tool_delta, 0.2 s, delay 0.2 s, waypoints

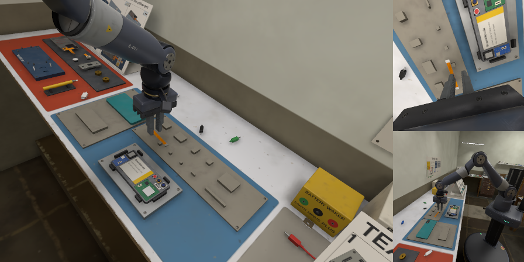R -59 466 528, 0 100 -1, -76 0 -65, 17. Base. Camera 522, 9 65 75, 99 -14 0

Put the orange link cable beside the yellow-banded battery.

R483477512500500501500 B500500500
